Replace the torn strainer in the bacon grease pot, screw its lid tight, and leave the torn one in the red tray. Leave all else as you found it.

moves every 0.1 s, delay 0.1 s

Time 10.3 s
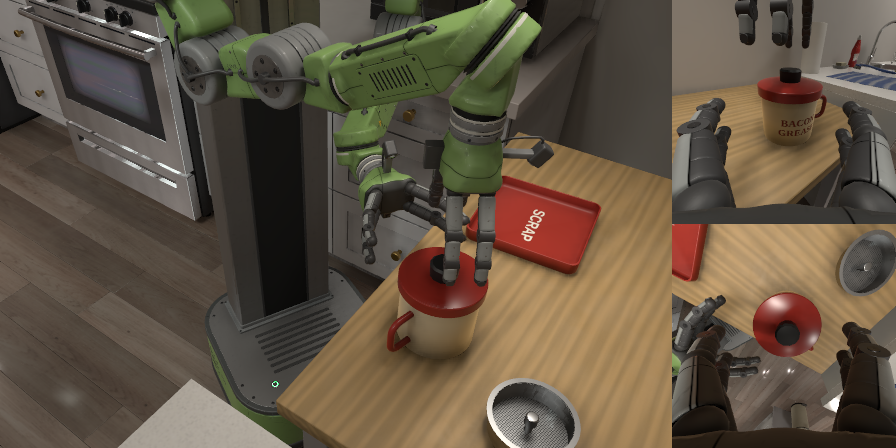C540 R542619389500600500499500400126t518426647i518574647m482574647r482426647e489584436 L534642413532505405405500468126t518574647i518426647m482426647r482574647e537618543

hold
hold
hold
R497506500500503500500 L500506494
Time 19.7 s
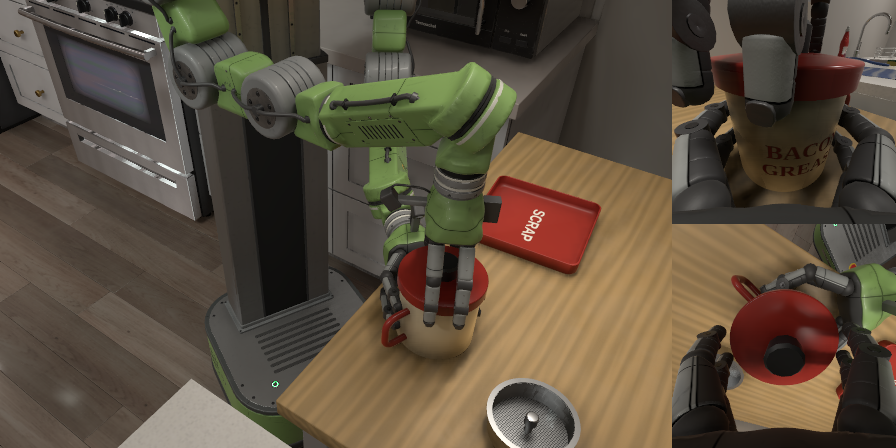C540 R540637387501600500523500597126t518427647i518573647m482573647r482427647e485596438 L540653389520505402402500480102t518560647i518442647m482442647r482560647e530630525

R499500501500555500500
R499498500500555500500 L499499500500498500500
R499499501500555500500
R500499501500554500500 L499499501500498500500
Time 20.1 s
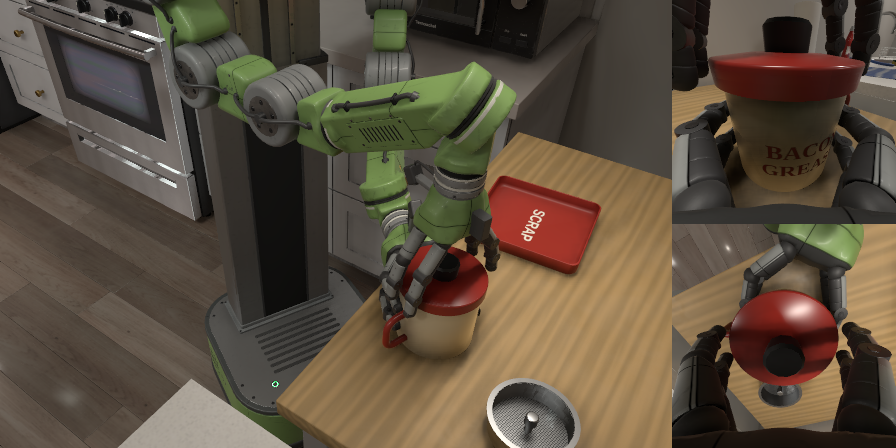C540 R540637387500600500588500548126t518427647i518573647m482573647r482427647e486599437 L540653389523505403403500477102t518560647i518442647m482442647r482560647e530629524

R500499501500554500500 L499499501500498500500
R499499501500554500500 L499499501500498500500
R499499501500554500500 L499499500500498500500
R499500501500555500500 L499499500500498500500
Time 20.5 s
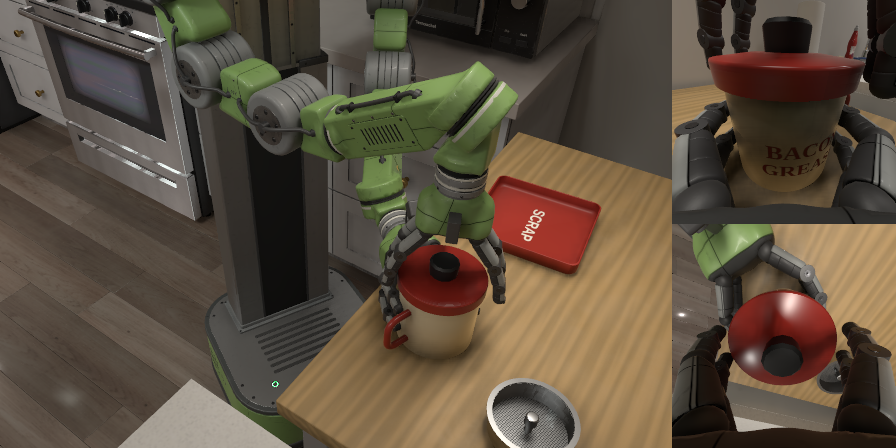C540 R540637387500600500595500468126t518427647i518573647m482573647r482427647e487602436 L540653389525505403403500475102t518560647i518442647m482442647r482560647e530629524

R499499501500555500500 L499499501500498500500
R499499501500555500500
R499499501500555500500 L499499500500498500500
R499499501500553500500
